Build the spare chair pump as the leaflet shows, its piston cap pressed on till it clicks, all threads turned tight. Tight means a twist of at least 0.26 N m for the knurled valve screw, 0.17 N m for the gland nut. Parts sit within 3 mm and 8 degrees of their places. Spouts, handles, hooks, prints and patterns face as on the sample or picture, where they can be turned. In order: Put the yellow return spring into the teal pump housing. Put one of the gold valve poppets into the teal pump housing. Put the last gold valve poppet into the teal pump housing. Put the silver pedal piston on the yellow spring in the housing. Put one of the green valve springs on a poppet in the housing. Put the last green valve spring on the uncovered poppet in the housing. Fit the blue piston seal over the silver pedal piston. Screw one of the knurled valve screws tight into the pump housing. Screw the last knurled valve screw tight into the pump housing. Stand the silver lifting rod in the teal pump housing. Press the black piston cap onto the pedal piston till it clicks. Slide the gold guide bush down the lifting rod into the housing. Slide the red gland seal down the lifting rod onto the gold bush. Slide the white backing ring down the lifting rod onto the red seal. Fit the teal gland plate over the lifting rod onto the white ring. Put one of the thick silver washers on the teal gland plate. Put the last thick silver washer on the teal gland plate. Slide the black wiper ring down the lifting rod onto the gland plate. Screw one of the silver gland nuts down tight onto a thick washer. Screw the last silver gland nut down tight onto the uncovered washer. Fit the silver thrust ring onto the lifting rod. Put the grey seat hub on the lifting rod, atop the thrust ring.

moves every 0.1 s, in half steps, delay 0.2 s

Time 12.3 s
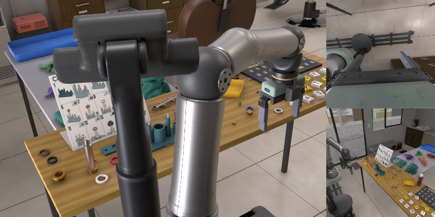C530 R568643473500600500586500550110e510571404

hold
B500495500
B500482500
B500466500
B500455500
B500453500
B501459500
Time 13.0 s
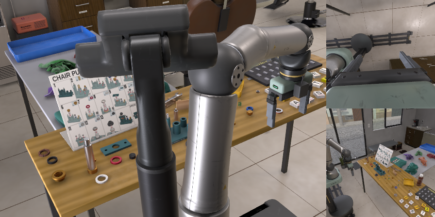C530 R576643478500600500586500550110e516571408

B501472500
B499488500
hold
hold
hold
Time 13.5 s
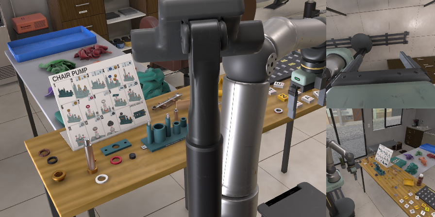C530 R590643486500600500586500550110e532571417

hold
hold
hold
hold
R493506507500502500500
R486512517500504500492
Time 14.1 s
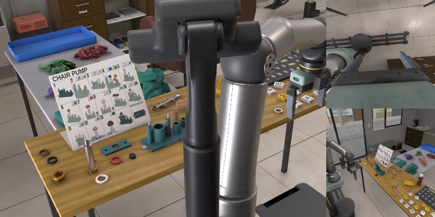C530 R590643485500600500586500550110e532571417

R475524532500506500500
R466534545500510500489
R452546559500512500500
R445552569500514500491
R442554572500516500500
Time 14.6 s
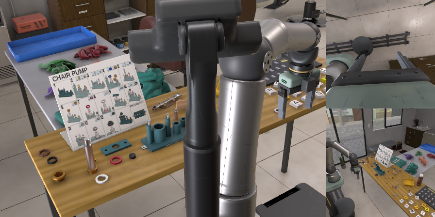C530 R583649494500600500589500545093e531571421

R442554572500516500491
R442556572500516500500
R441556574500516500491
R442554572503516500500
R442554572503514500491
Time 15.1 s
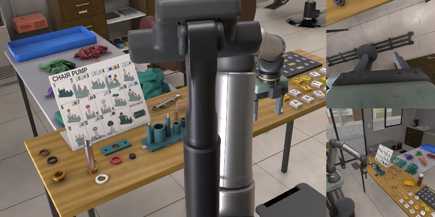C530 R568664514500600499595500531066e529576436

R442554572500514500500
R442556572500516500491
R444556571500516500500
R442556572501516501491
R444558571503514500500
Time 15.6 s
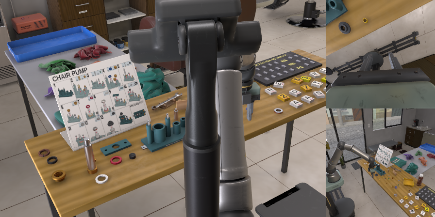C530 R552680534500600499599500516048e524585454

R445556566501514499495
R453552558500512500500
R463548548501510501500
R478534529501508501500
R488522516
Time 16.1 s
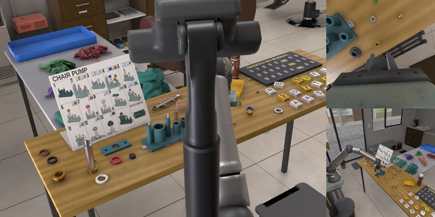C530 R537695552500600499600500503034e518599470

R496510507
R499504501500500500497
R500500500500500500497
hold
hold
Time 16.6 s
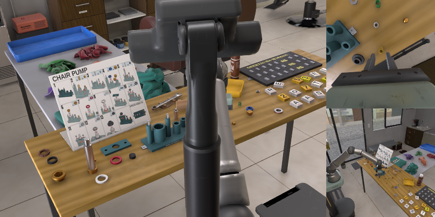C530 R535699555500600500600500501031e517604475

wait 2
R500508500
R501516501
R503528503
R503534503501500499500
R501532501
R499520501
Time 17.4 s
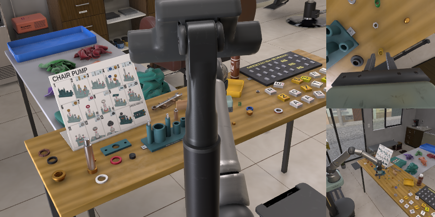C530 R535703556500600500600500501031e517605476

R500510500
hold
hold
hold
R500500500500500500469
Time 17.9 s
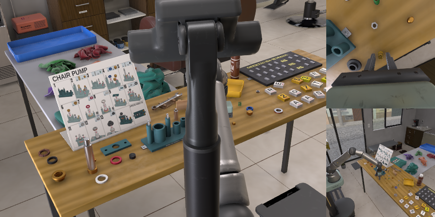C530 R536708556500600500600500501031e517607477

hold
hold
hold
R500494500
R500486500
R493472502500502500500
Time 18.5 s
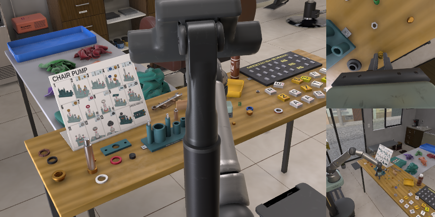C530 R536708556500600500600500501015e517607477

R482458505500508500500
R462450508500516500500
R439450511500524500500
R423456515500530500500
R416466516500532500500
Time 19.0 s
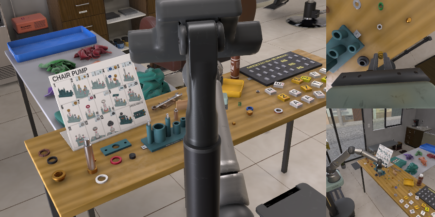C530 R529697557500600500600500492015e515604475

R416474516500532500500
R417478518500534500500
R424482516500530500500
R435490513500524500500
R454500508501518501500
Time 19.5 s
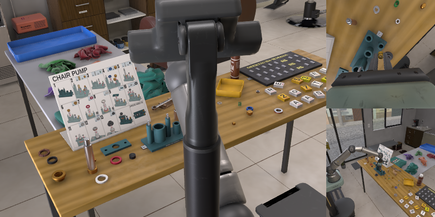C530 R507689562501600500592499461015e503606474

R473508505501512501500
R489510503
hold
hold
hold
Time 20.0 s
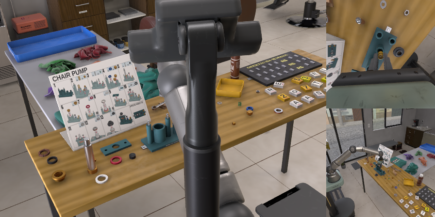C530 R498690564500600500587500451015e498610475

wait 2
R500508500
R499518501
R499522501
R500522500499502501500
R500520500
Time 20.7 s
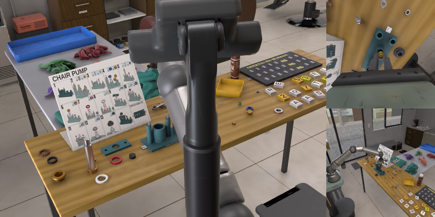C530 R498692564500600501587500451015e498611476

R500520500500500500500
R500516500
R500512500
R500508500
hold
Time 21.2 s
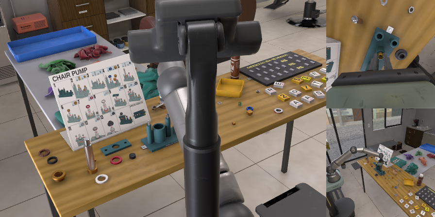C530 R497697564500600500587500450015e498612477

hold
R500500500500500500510
hold
hold
hold
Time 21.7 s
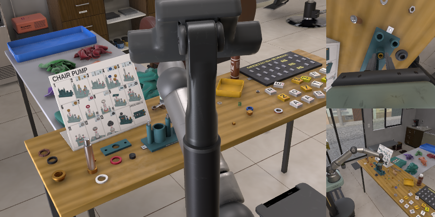C530 R497698564500600500587500450025e498613477

R500498500
R504492501
R511486503
R531486508
R554490513e520506511
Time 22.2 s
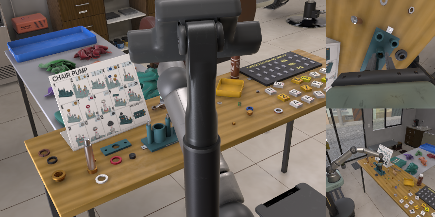C530 R498697564500600500587500450025e498613477

R574498518
R588504520500500500503
R597506523
R597510523
R595512525
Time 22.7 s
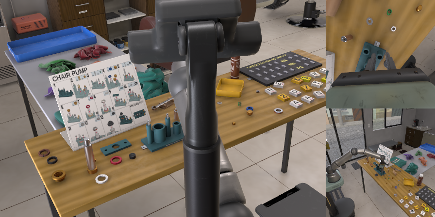C530 R517696568500600500587500450028e505614480

R597512523
R597514523
R592516522
R577518518
R561518514
